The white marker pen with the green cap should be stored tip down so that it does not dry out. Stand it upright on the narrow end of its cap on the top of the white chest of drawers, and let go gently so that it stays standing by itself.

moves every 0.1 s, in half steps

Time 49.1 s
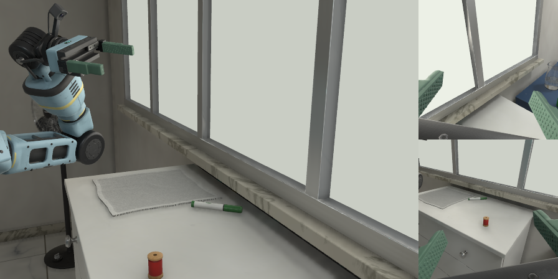C514 R425542328555510583581471449110e373609273 L453508449594510468467531411110e412567508

L500500500500500500460
L502502501500498506460
L506506500500496515460
L517514499501496523467
L529520501501494532500
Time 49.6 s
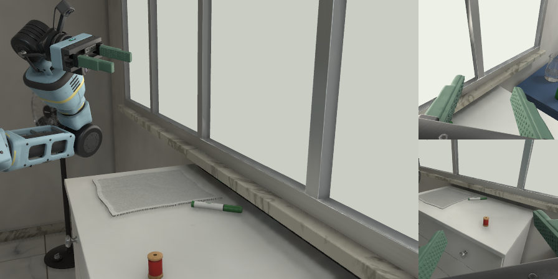C514 R425542328555510583581471449110e373609273 L456510449593522471465527410056e411562510

L541528502501492536500
L551538504501492538500
L563550507501492538500
L569558513501492536500
L572568518502494534500
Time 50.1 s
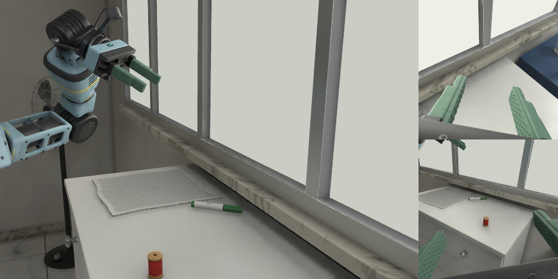C514 R425542328555510583581471449110e373609273 L471522452582553477465515408056e408551511

L572576525501494532500
L568584530502494528500
L563586534500494525500
L555588538501494523500
L550590541502496521500
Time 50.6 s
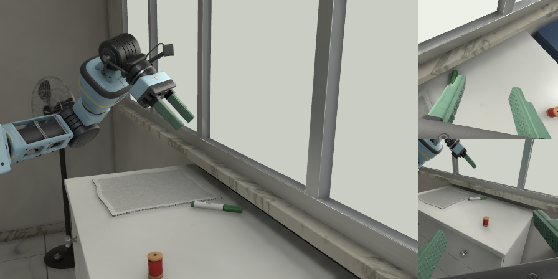C514 R425542328555510583581471449110e373609273 L488545460567572482467507406056e409554511

L546592542500496519500
L541590544501496517500
L536592547502496515500
L533592548502496513500
L529594549500496513500
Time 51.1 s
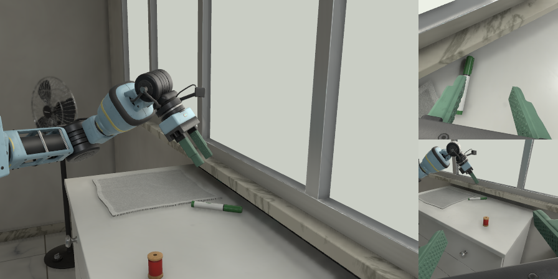C514 R425542328555510583581471449110e373609273 L498567471556581484468503405056e410565510

L526592550500496513500
L521584546500498513500
L516564536501498509500
L510540522
L503516509
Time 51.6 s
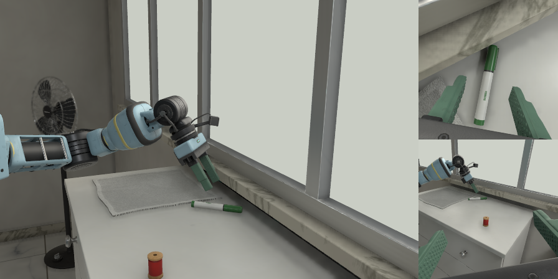C514 R425542328555510583581471449110e373609273 L503587482549586485470500405056e409572509

hold
hold
L501502498500500500480
L501516496
L502534494500498500500
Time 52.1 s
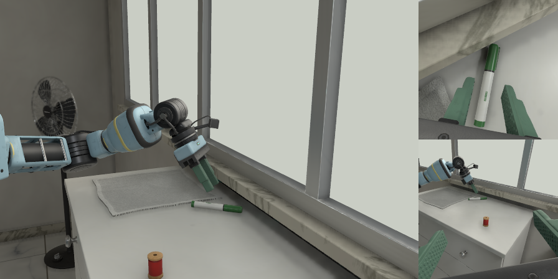C514 R425542328555510583581471449110e373609273 L503589482550586485470500404036e408573509

L501550496
L503554499
L501546498
L500532500
L498520499
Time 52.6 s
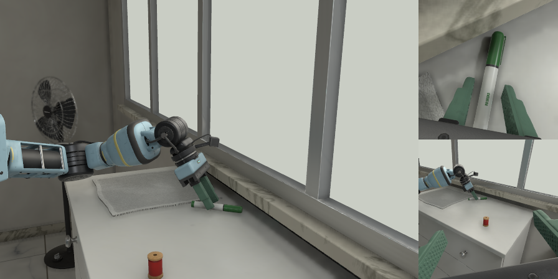C514 R425542328555510583581471449110e373609273 L504600481550586485471500404036e406580508

L500514500
hold
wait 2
L500500500500500500494
hold
L500500500500500500494
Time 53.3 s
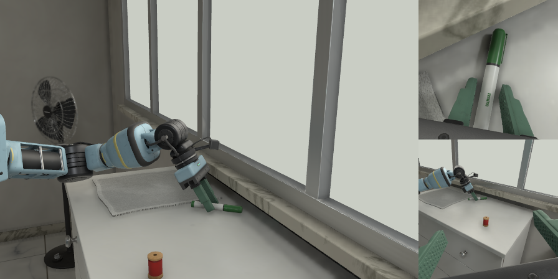C514 R425542328555510583581471449110e373609273 L504601481550586485471500404030e406580508

L500500500500500500494
hold
L500500500500500500494
hold
L500500500500500500494
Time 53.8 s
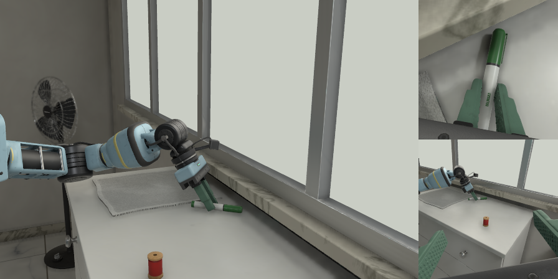C514 R425542328555510583581471449110e373609273 L504601481550586485471500404018e406581508

hold
hold
L496492499504502501500
L490478497508506502494
L485468493513512504500
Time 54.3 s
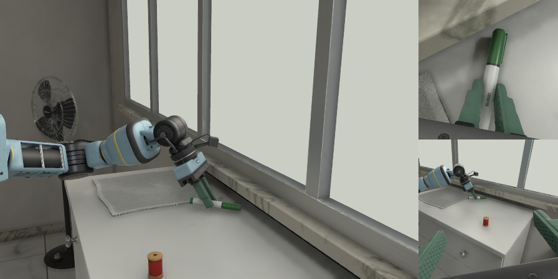C514 R425542328555510583581471449110e373609273 L502598481548587487468504405016e406579508

L483466495521520507500
L485468495527524508500
L487470496527524508500
L489470496527524508500
L489472496527524508500
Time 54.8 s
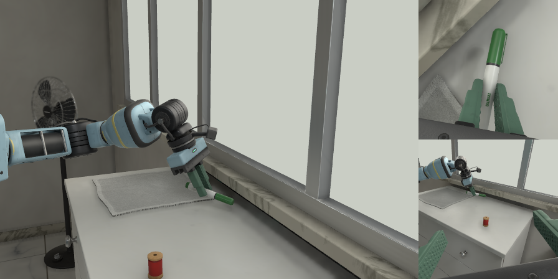C514 R425542328555510583581471449110e373609273 L499590479540592499448522418016e409564510

L490472497527524508500
L492474498527524508500
L492476498527524508500
L494478498527524507500
L496478499527524507500
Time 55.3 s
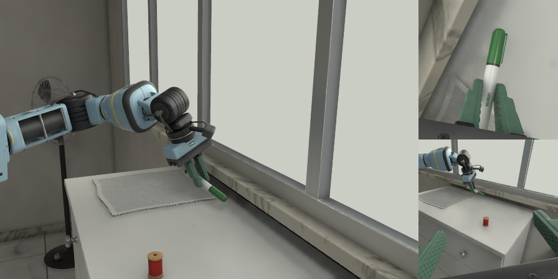C514 R425542328555510583581471449110e373609273 L497584479535592515430537439016e411544509

L496480499527524508500
L497480497527524508500
L497482497527524507500e509464486
L498484499527524507500e509470486
L498486499527524508500e509468484
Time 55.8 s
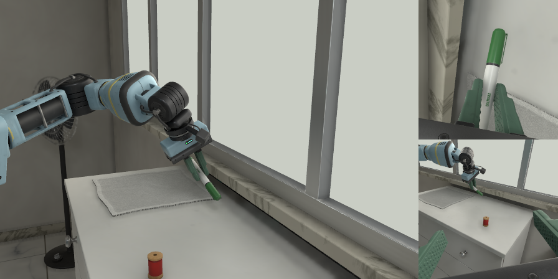C514 R425542328555510583581471449110e373609273 L496579479534589530416543467016e413532505

L498486499527524508500
L501488498527524507500
L501490498527524507500
L501492498527524508500
L500492500529524509500
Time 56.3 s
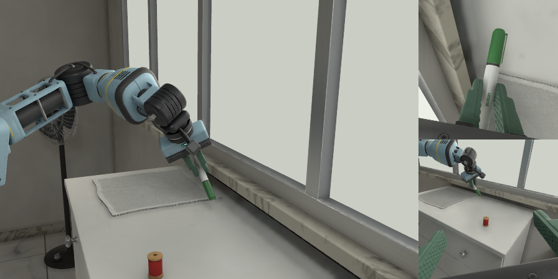C514 R425542328555510583581471449110e373609273 L496577478536582544409541498016e415524501

L501496498529524509500
L501496498527524507500
L503498499527524507500
L503498499527524508500
L501500498527524508500
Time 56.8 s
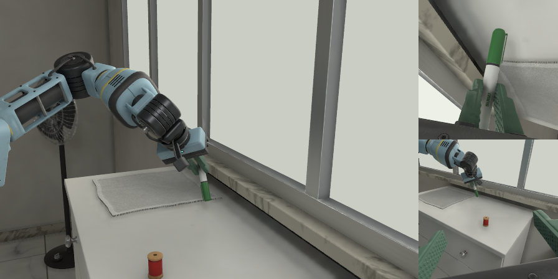C514 R425542328555510583581471449110e373609273 L496576478542572556409531528016e417518497

L501502498527524507500
L501504498527524507500
L501504496527524508500
L501504496527522508500
L503506497527522507500
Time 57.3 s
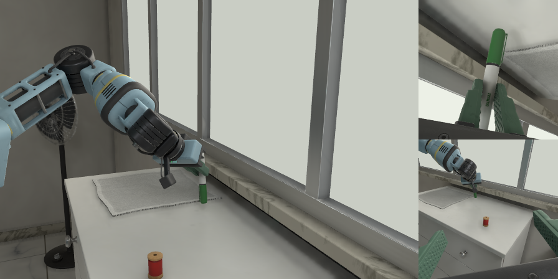C514 R425542328555510583581471449110e373609273 L496577477550560562417514553016e418515494

L503510499529524507500e507496492
L501514498525522508500
L501518498517516505500
L501520498510510503500
L500518500
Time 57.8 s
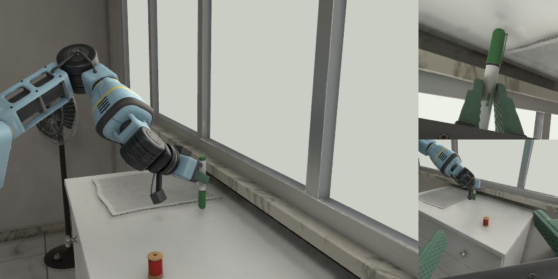C514 R425542328555510583581471449110e373609273 L497581477557552564426500567016e420514491

L500514500
L500512500
L500510500
L500508500
L500506500
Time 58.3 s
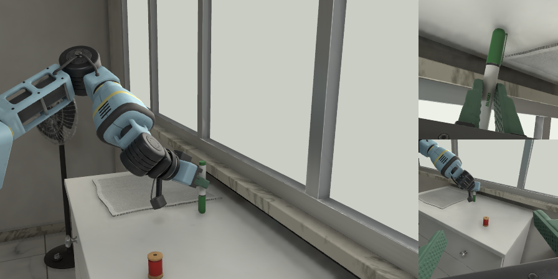C514 R425542328555510583581471449110e373609273 L497584477557552564425500567016e422515491

hold
hold
hold
L500504500
L500508500
hold
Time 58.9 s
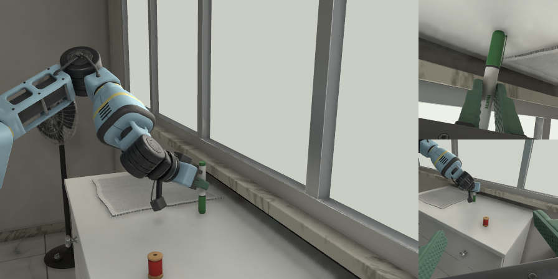C514 R425542328555510583581471449110e373609273 L497585477557552564425500567016e422516491

hold
L500504500500500500540
L500504500500500500540
L500500500500500500540
L500498500500500500531
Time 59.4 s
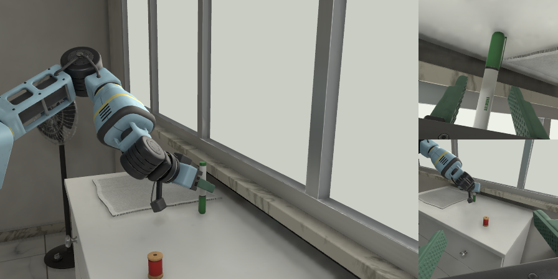C514 R425542328555510583581471449110e373609273 L497585477557552564425500567060e422516491

hold
hold
L498498499
L490492491
L481480479
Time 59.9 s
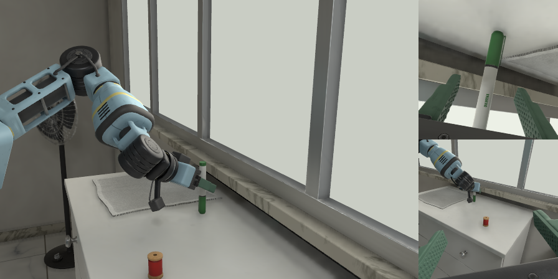C514 R425542328555510583581471449110e373609273 L495584476557551564425500567069e422515491

L470462463
L460444454
L460430454
L466424462
L475432473
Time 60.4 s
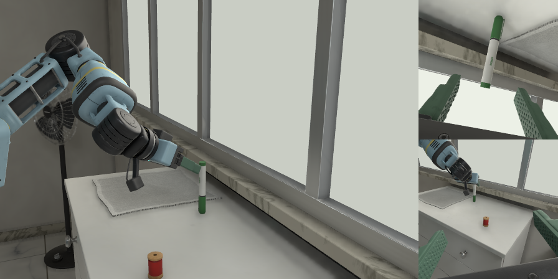C514 R425542328555510583581471449110e373609273 L486567465557551564426500567069e417506488

L485448483
L494470492
L499490497
hold
hold
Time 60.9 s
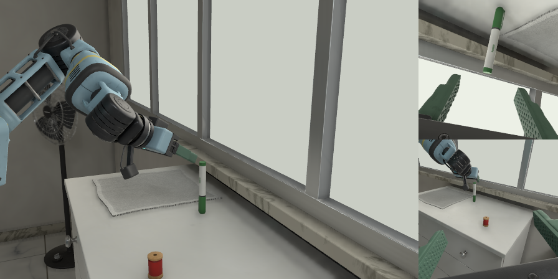C514 R425542328555510583581471449110e373609273 L484562463557551564425500567069e414503487

hold
hold
hold
hold
hold
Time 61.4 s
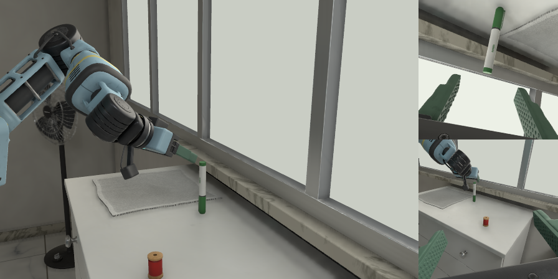C514 R425542328555510583581471449110e373609273 L484562463557551564425500567069e414503487

done
